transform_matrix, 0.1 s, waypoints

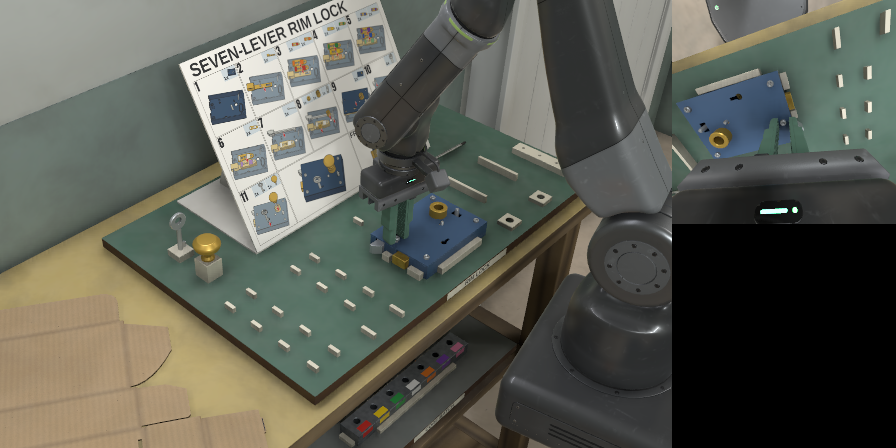R 415 -56 885, -1 0 -100, 39 92 0, 14. Base. Camera -36 885 1694, 40 -68 -61, -85 -52 2
matrix: -0.920 0.392 -0.007 0.415 0.392 0.920 0.000 -0.056 0.006 -0.002 -1.000 0.885; gripper: 0.014
base: 0.000 0.000 0.000

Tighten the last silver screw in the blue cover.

matrix: -0.979 0.205 -0.004 0.414 0.205 0.979 0.003 -0.056 0.005 0.002 -1.000 0.882
